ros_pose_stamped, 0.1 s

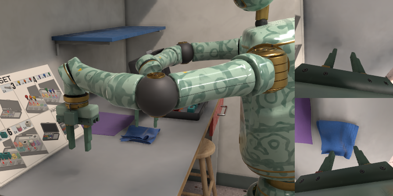R 491 49 60, 5 1 -100, -94 -34 -5, 57. L 590 352 90, -1 1 -100, -100 0 1, 41. Base. Camera 136 1093 469, 31 -91 -27, -95 -31 -1
right_pose: {position: {x: 0.4913, y: 0.0493, z: 0.0603}, orientation: {x: -0.819, y: 0.573, z: -0.018, w: 0.020}}
right_gripper: {position: 0.0567}
left_pose: {position: {x: 0.5897, y: 0.3524, z: 0.0904}, orientation: {x: -0.706, y: 0.709, z: 0.007, w: 0.001}}
left_gripper: {position: 0.0408}
base: {forward: 0.0000, left: 0.0000, turn_left: 0.000}

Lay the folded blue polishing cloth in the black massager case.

right_pose: {position: {x: 0.4888, y: 0.0412, z: 0.0547}, orientation: {x: -0.774, y: 0.632, z: -0.019, w: 0.018}}
left_pose: {position: {x: 0.5898, y: 0.3522, z: 0.0904}, orientation: {x: -0.706, y: 0.709, z: 0.007, w: 0.002}}
